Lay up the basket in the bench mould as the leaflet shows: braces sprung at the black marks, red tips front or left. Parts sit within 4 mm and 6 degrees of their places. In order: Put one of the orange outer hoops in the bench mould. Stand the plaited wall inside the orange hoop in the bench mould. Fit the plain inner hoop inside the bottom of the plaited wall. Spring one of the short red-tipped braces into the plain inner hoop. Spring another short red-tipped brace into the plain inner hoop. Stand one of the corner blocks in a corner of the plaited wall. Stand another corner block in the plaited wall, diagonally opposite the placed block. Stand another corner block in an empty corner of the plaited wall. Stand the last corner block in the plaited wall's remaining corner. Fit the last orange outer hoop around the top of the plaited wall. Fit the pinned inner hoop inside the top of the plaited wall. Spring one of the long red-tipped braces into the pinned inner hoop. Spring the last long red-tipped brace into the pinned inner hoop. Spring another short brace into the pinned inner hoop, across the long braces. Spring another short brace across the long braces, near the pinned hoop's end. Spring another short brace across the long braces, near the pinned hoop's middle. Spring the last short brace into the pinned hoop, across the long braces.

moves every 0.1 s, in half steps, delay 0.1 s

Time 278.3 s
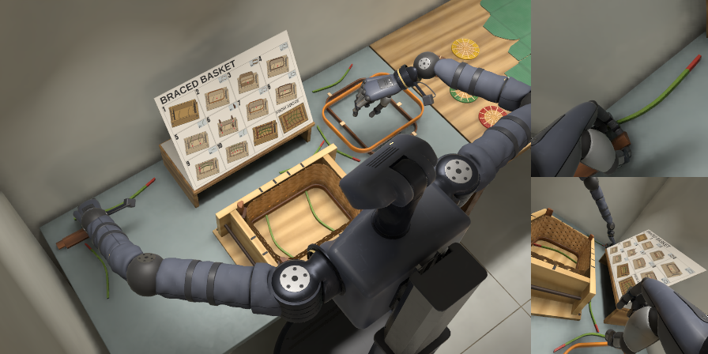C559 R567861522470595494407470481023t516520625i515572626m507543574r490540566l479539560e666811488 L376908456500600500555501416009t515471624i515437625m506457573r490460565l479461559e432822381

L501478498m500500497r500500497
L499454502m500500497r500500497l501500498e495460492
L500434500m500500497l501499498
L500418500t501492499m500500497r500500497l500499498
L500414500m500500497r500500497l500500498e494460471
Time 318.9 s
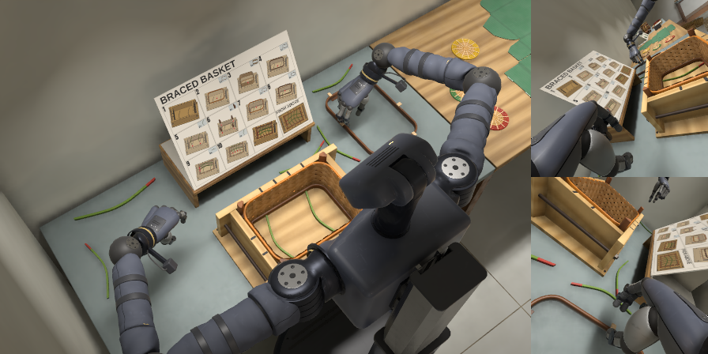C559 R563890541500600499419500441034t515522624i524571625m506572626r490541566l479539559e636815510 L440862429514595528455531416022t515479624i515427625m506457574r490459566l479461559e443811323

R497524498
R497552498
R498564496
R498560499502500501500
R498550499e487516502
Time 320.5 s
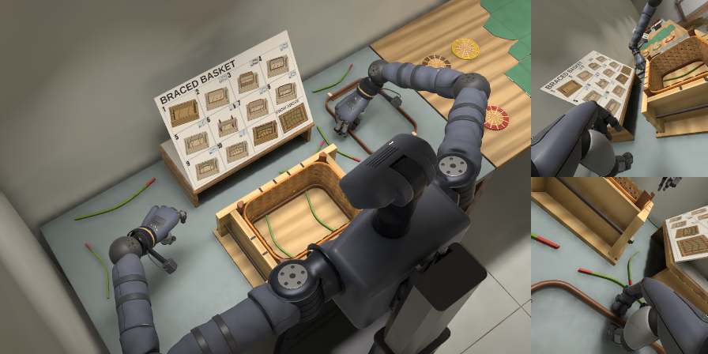C559 R562907540500600500419500441022t515528624i524565625m506564626r490541566l479539559e631822511 L440862429514595528455531416022t515479624i515427625m506457574r490459566l479461559e443811323

Rt500504500i500495500m500494500
Rt500504500i500495500m500494500
Rt500504500i500495500m500494499
Rt500504500i499495500m500494499
Rt500504500i499495500
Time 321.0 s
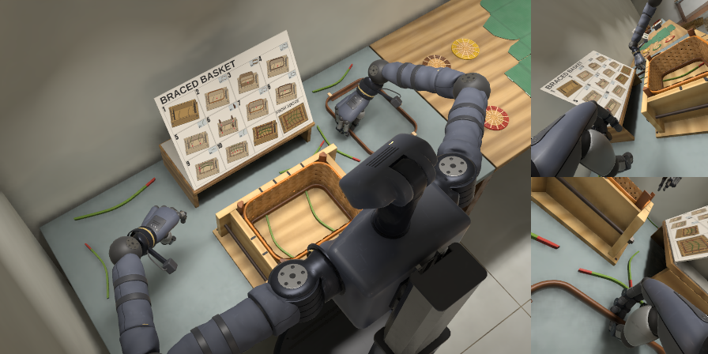C559 R562907540500600500419500441008t515534624i524557625m506555626r490541566l479539559e631822511 L440862429514595528455531416022t515479624i515427625m506457574r490459566l479461559e443811323

Rt499500500i500495500m499500500
Rt500507498i499497499m499497498
Rt502520493i498493496m499491495r500500498l500501498
Rt504531486i497488493m499485492r500500497l501500497
Rt504532485i497486493m499484491l501501497
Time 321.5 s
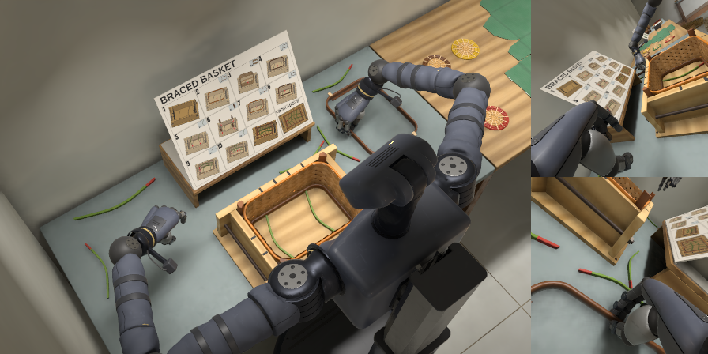C559 R562907540500600500419500441002t515536624i523553625m506553625r490541565l478539559e631822511 L440862429514595528455531416022t515479624i515427625m506457574r490459566l479461559e443811323

R500496500t504531485i497485493m498483491r500500497l501501498
R500492500r500500497l501501498
R500480500l500500498
R500468500i493487494r500500497l500500498
R500456500
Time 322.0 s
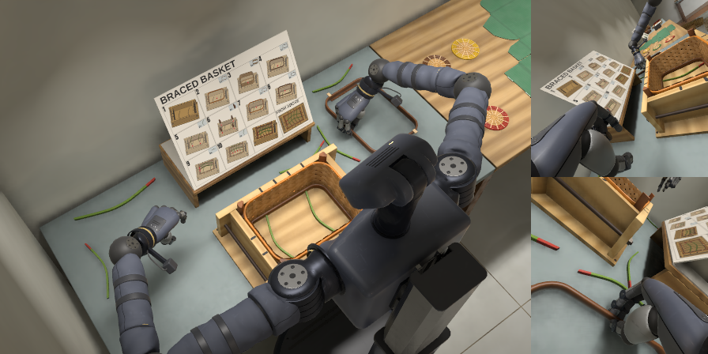C559 R562905540500600500419500441000t516537624i527551624m507552625r490541561l479540555e632822511 L440862429514595528455531416022t515479624i515427625m506457574r490459566l479461559e443811323

R500446500t504532484r500501497l500501498
R500440500
R498440499e514472497
R500454500t502532484i499485493m498486492r500501498l500501498e508478498
R500478500e503486499
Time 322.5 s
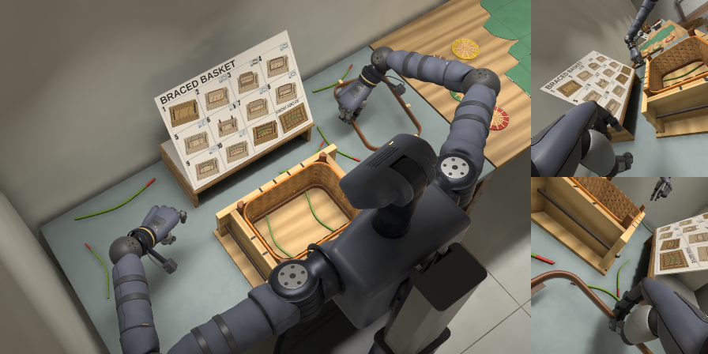C559 R562891540500600501419500441000t517537624i520553625m507550625r490541557l478541552e636816510 L440862429514595528455531416022t515479624i515427625m506457574r490459566l479461559e443811323

R501496498e500496500
hold
Rt501531484i502483492m500488492r500501500
Rl501498503
hold
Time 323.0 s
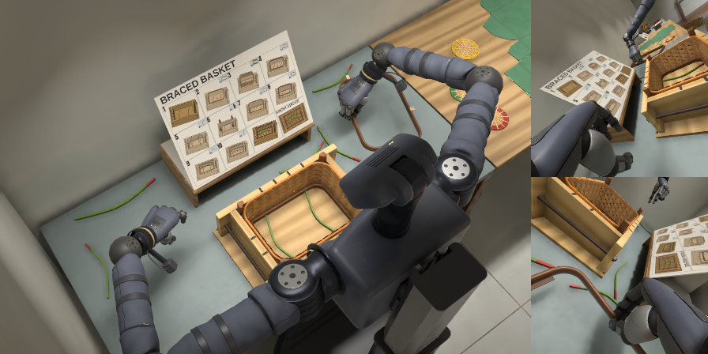C559 R562889540500600500419500441000t517537624i517553625m505549624r490542556l478542550e636814510 L440862429514595528455531416022t515479624i515427625m506457574r490459566l479461559e443811323

hold
Rm501489493l502498502
hold
hold
hold
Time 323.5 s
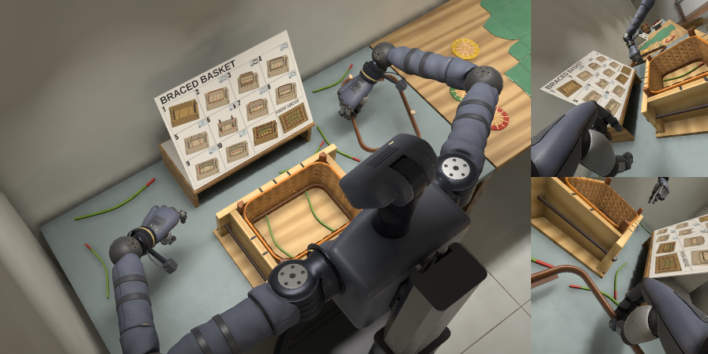C559 R562889540500600500419500441000t517538624i516554625m504549624r490543556l480538554e636814510 L440862429514595528455531416022t515479624i515427625m506457574r490459566l479461559e443811323

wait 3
R500494500 L500496500
R500482500e500482500 L500482500e500482500
R500464500e500464500 L500464500e500464500
R500452500e500454500 L501452498e500454500
R500448500e501454498 L501450498e501456498
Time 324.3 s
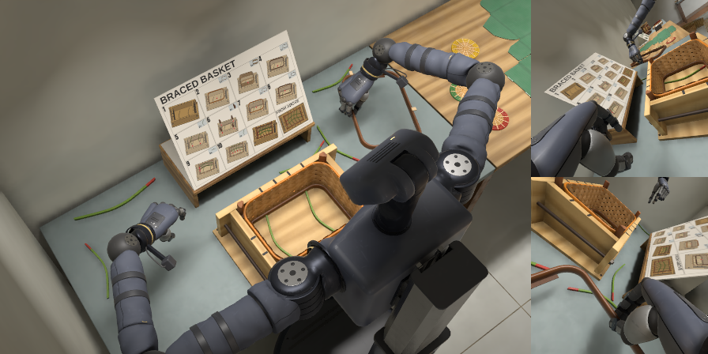C559 R562883540500600500419500441000t517538624i516554625m504549624r490543556l480538554e637811510 L440856429514595528455531416022t515479624i515427625m506457574r490459566l479461559e443807323

R500450500e503456499 L500450500e501458498
R500460500e500460500 L500460500e500460500
R500474500e497466501 L500474500e499462502
hold
R500500500 L500500500
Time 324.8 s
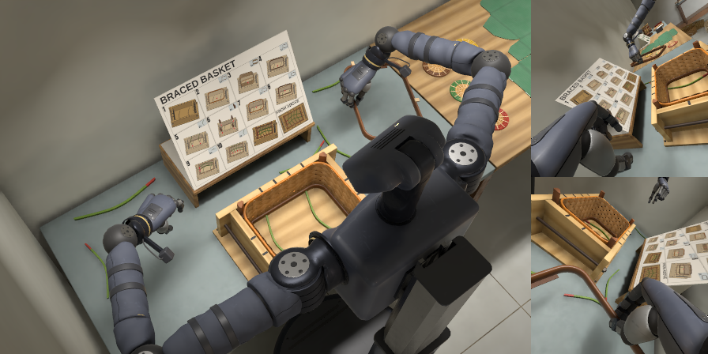C559 R562873540500600500419500441000t517538624i516554625m504549624r490543556l480538554e637799510 L440846429514595528455531416022t515479624i515427625m506457574r490459566l479461559e443796323

hold
hold
hold
R504472486500494500500
R507446469500488500500
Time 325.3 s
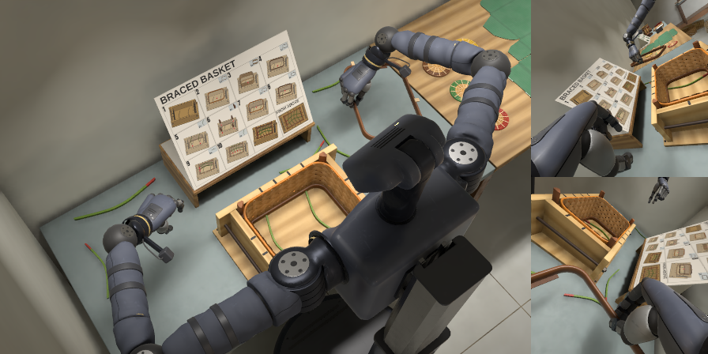C559 R562873540500600500420500441000t517538624i516554625m504549624r490543556l480538554e636799510 L440847429514595528455531416022t515479624i515427625m506457574r490459566l479461559e443795323

R512436446500476500500
R518438424498466499500
R520442414498462499500
R519446411498462499500e529480483 Le501500498
R519448411497462501500e523484486
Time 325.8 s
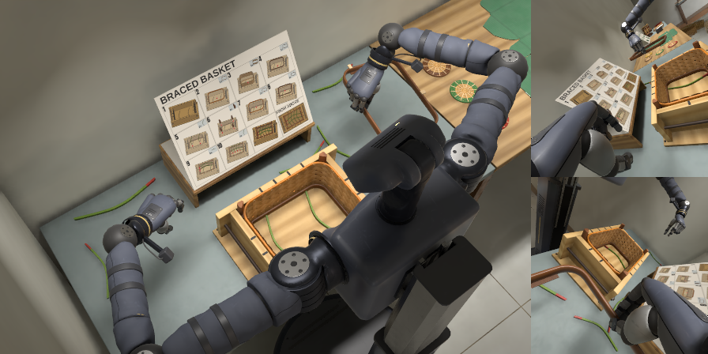C559 R566857522499600500438500422000t517538624i516554625m504549624r490543556l480538554e644795506 L440846429514595528455531416022t515479624i515427625m506457574r490459566l479461559e443795323

R519448411497460501500e520488486
R519448408497460498500e516486489
R515450406497462498500
R509454405497462498500
R503456403498460499500
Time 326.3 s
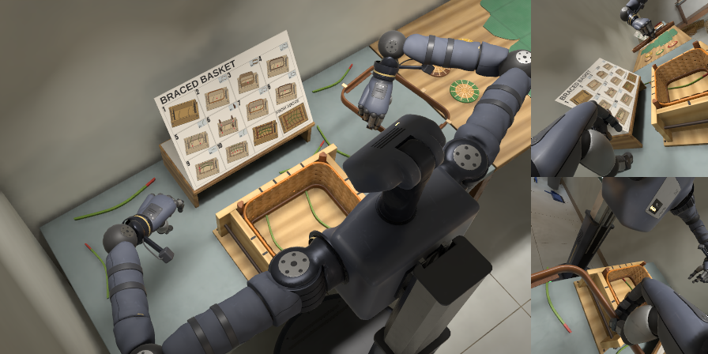C559 R571843498500600499469499405000t517538624i516554625m504549624r490543556l480538554e650791503 L440846429514595528455531416022t515479624i515427625m506457574r490459566l479461559e443795323

R495460401497460501500
R491464400497462498500
R482470400497462498500
R474476400497462498500e428474538
R466482402498462499500e401468540
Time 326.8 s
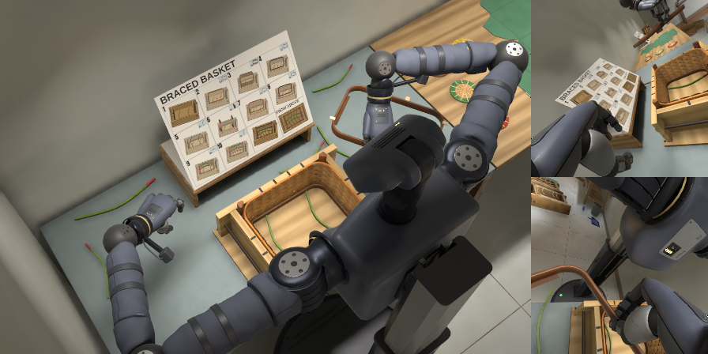C559 R569834471501600498505498400000t517538624i516554625m504549624r490543556l480538554e642788507 L440846429514595528455531416022t515479624i515427625m506457574r490459566l479461559e443795323

R460486405498460499500e382468540
R452490405496462500500e361472532
R446496408496462500500e344480522
R443504409498462499500e333484508
R439510411498462499500e327488488
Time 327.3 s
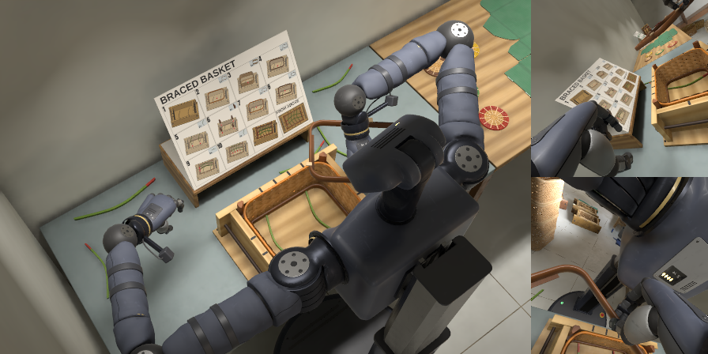C559 R558831446504600498540496409000t517538624i516554625m504549624r490543556l480538554e609780516 L440846429514595527455531416022t515479624i515427625m506457574r490459566l479461559e443795323

R436522416497462501500e334504473
R434536427497462501500e347520463
R443560458497462501500e380538462
R455582489497462501500e417552470
R468592513500464500500e444556477
